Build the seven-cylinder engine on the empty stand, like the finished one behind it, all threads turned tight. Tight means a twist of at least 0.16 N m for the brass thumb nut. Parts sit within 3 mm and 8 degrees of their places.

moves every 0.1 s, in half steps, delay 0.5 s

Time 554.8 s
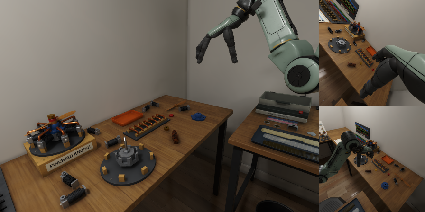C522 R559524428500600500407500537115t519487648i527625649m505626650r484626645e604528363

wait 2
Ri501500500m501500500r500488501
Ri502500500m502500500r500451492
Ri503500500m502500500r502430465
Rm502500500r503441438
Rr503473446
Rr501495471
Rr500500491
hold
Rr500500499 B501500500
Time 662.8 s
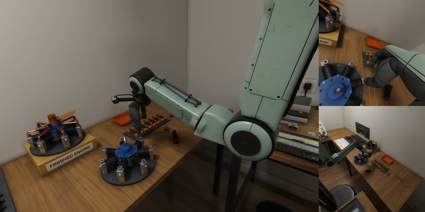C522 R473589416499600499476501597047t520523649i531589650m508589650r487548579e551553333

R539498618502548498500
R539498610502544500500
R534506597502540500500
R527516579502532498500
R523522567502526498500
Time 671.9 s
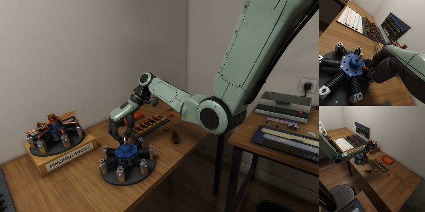C522 R457597402491599496408490463003t519544648i531566650m508566649r487552567e540549352

hold
R500498500
hold
hold
hold
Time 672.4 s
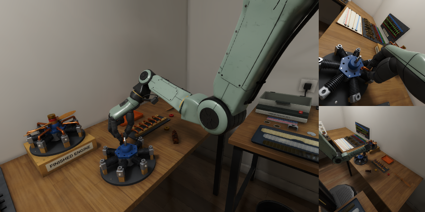C522 R457594402491599496408490463003t519544648i531566650m508566649r487552567e540549352

R500504500498498500500
R500508500
R500508500498500500500
R500508500
R500508500
R500508500
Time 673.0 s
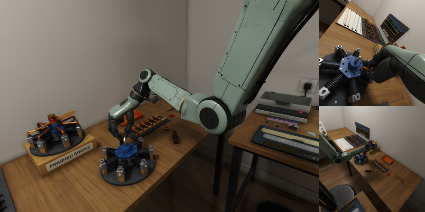C522 R457593402491599496408490462003t519544648i531566650m508566649r487552567e539549352

R500508500
R500508500
hold
hold
R500500500t502514496i498492497m499493497
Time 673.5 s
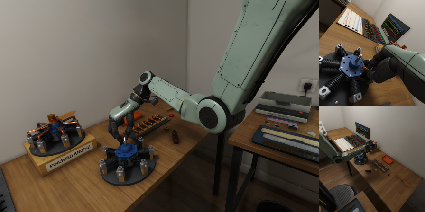C522 R457596402491599495408489462003t519544648i531566650m508566649r487552567e539548352

R500498500t501505499i500497499m500497499
Rt500499500i500501500m500501500
hold
Ri500501500m500501500
Rt500500499i500501500m500501500
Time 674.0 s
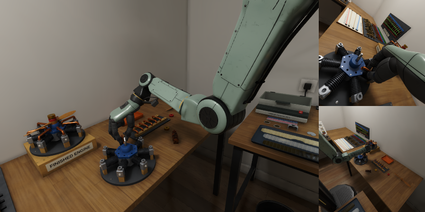C522 R457597402491599495408489462003t519544648i531566650m508566649r487552567e539548352

Rt500498500i500503500m500503500
Rt500494500i500507500m500507500r500498503
Rm500506500r500497507
Rt500497500i500504500r500497508
R500498500r500499507
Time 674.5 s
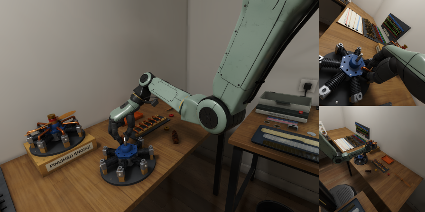C522 R457597402491599495408489462007t519542649i531568650m508568650r487552567e539548352

R500490500t500497500i500504500m500504500r500500505
R500478502500502500500t500493500i500507500m500507500
R504468510500510500500t500492500i500508500m500508500r500500502
R511464522500522500500
R520476539500540498500i500503500m500503500
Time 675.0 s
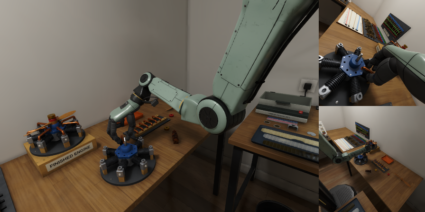C522 R457597402491599495408489462019t519537648i531575650m508575650r487549575e539548352

R526492557500558498500
R531500571502574498500
R535500579502582496500
R535500579502582496500
R533500575502578496500
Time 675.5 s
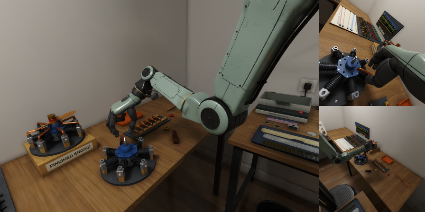C522 R458589406490599496404490474035t519529648i531583650m508584650r487549579e540549352

R531500571500574496500
R529500571500572498500
R529500569502572496500
R531500567500570496500
R529500569500570498500
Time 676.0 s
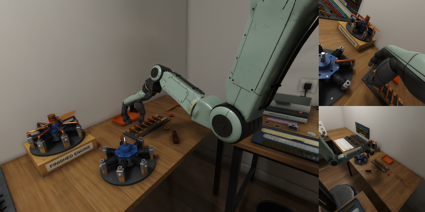C522 R468589426493600502411493544037t519529648i531584650m508584650r487549579e546551345

R529500571500572496500
R531500575498574496500
R531500577498576498500
R533500577498578498500
R531502573498574496500
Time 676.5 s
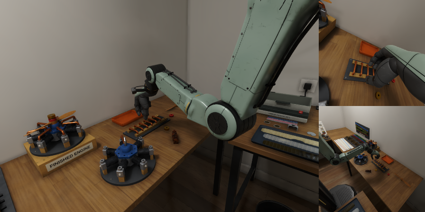C522 R477589445497600503459496591037t519529648i531584650m508584650r487549579e544550348

R527512563500562498500
R522520551500552498500
R520532539500542498500
R513546529500530498500
R509548516500518500500
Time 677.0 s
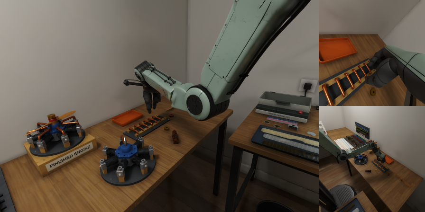C522 R486590465499600501529500596037t519528648i531584650m508584650r487549579e533543363

R502530506
R500514500500502500500
hold
R500500500
R500502500
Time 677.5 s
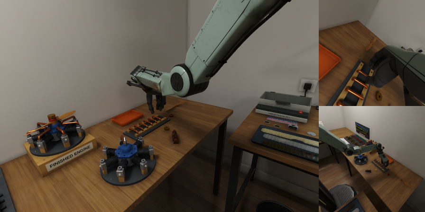C522 R491599477500600500565500576037t519528648i531584650m508584650r487549579e523531379

hold
hold
hold
R500506500t500503500i500496500m500497500
R500512498t500505500i500495500m500495500
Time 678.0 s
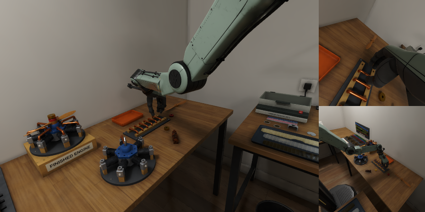C522 R491602477500600500566500575037t519528648i531584650m508584650r487549579e521529381

R500518500i500495500m500495500
R500522500t500504500i500495500m500495500
R500522500t500503500i500495500m500495500
R500518500t500503500i500495500m500495500
R500512500t500503500i500494500m500495500
R500508500t500503500i500494500m500495500
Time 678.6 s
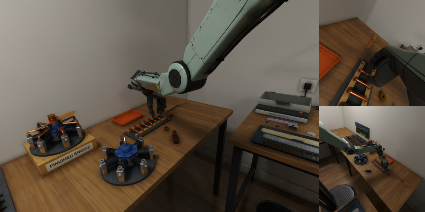C522 R491603477500600500566500575031t519531648i531581650m508582650r487549579e521529382

R500504500t500504500i500494500m500495500
Rt500504500i500494500m500495500
Rt500504500i500494500m500495500
Rt500504500i500494500m500495500
Rt500499500i500498499m500495500
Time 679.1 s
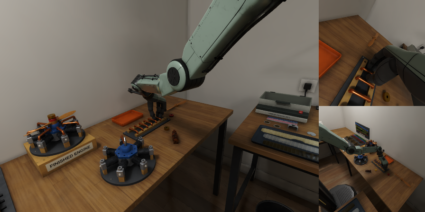C522 R491608477500600500566500575018t519536648i531573650m508574650r487549579e520528383

Rt500504499i499496498m500498499
Rt501513496i498494497m500496497r500500497
Rt502521493i497491497m499494496
Rt502521493i497490496m499493496r500500496
R500492500i498488496m499492496r500500497
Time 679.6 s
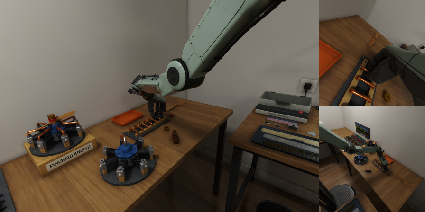C522 R491609477500600500566500575006t519540649i531565651m508566650r487549579e520528383

R500480498500498500500r500500497
R498460492500494500500r500500497
R497442486500490500500i497489496r500501497
R497436482500484500500
R497442472500474500500m499491496r500501497
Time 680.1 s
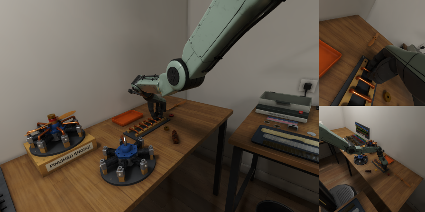C522 R491609477500600500566500575003t519542648i530565650m508565649r487549576e520528383

R494448464500468498500
R494450462500466498500r500501497
R492456454500460500500
R489470440498448500500
R489480430498438500500
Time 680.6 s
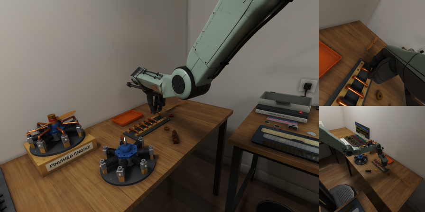C522 R490597475500600500560500580003t519542648i532563650m508565649r487550571e524534377

R489486424498432500500
R488496418498426500500
R486500417500424502500
R486502415500424502500
R486502415498424500500
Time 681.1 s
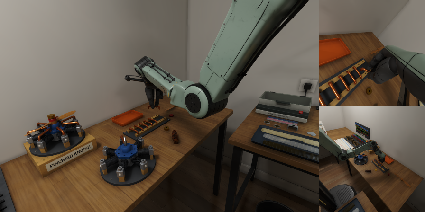C522 R488585462500600500526500597003t519542648i532563650m508565650r487551568e533544362

R486502417498424500500
R486502417498424502500
R486502413496420502500
R486502407496416500500
R484502403498412500500
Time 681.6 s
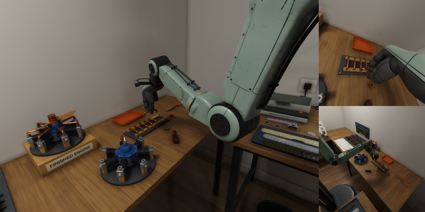C522 R485583440501600501458499591003t519542648i532563650m508565650r487551568e546551345

R484502399498410500500
R484500399496408500500
R482500399496408500500
R484504403496412500500
R486512411496420498500t504519493i497489495r500501499
